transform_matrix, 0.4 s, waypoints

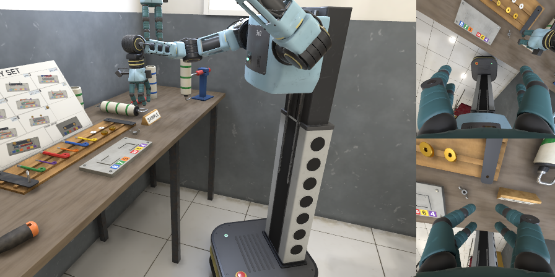R 506 -222 924, -8 3 -100, -32 -95 0, 32, tips 19 -24 131, 19 24 132, -19 25 131, -19 -24 131. L 455 -21 1194, 0 0 -100, 0 -100 0, 112, tips 19 66 131, 19 -66 131, -19 -66 131, -19 66 131. Base. Camera 478 933 1260, -20 -89 -40, -98 20 3
right matrix: 0.944 -0.321 -0.076 0.506 -0.320 -0.947 0.025 -0.222 -0.080 0.001 -0.997 0.924; gripper: 0.032; thumb: 0.019 -0.024 0.131; index: 0.019 0.024 0.132; middle: -0.019 0.025 0.131; ring: -0.019 -0.024 0.131
left matrix: 1.000 -0.001 -0.001 0.455 -0.001 -1.000 0.002 -0.021 -0.001 -0.002 -1.000 1.194; gripper: 0.112; thumb: 0.019 0.066 0.131; index: 0.019 -0.066 0.131; middle: -0.019 -0.066 0.131; ring: -0.019 0.066 0.131
base: 0.000 0.000 0.000

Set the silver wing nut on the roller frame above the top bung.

right matrix: 0.988 0.152 0.000 0.539 0.152 -0.988 0.002 -0.164 0.001 -0.002 -1.000 0.880; index: 0.019 0.024 0.131
left matrix: 1.000 -0.001 -0.002 0.454 -0.001 -1.000 0.002 -0.021 -0.002 -0.002 -1.000 1.194
